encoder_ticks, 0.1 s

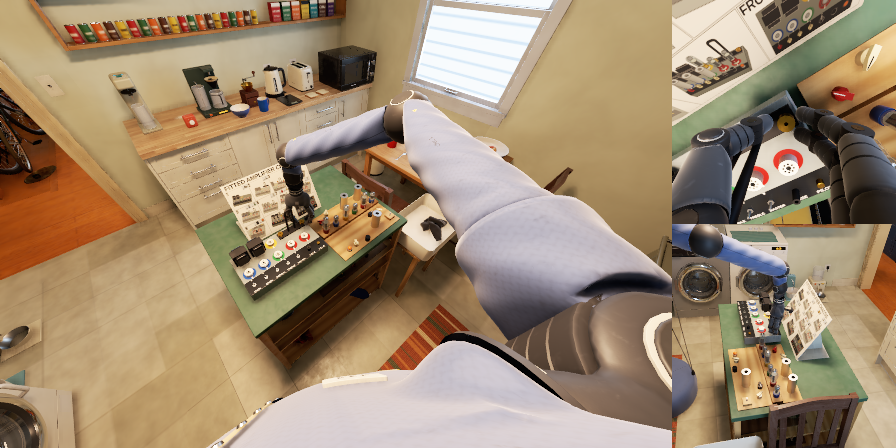R joints 88 16 -118 74 -62 5 -110, 886 -67 928, 0 -1 -100, -19 -98 1, 28, tips 0 -26 177, 15 25 178, -15 25 179. Torso joints 920. Base. Head -17 49. Camera 150 -11 1735, 62 -20 -76, -29 -96 1
3049,2235,707,2885,1347,2104,794,28,0,-26,177,15,25,178,-15,25,179,920,0,0,2048,1856,2600

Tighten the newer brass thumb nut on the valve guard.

3049,2235,707,2885,1348,2106,790,28,0,-27,177,15,24,178,-15,26,179,920,0,0,2048,1856,2600
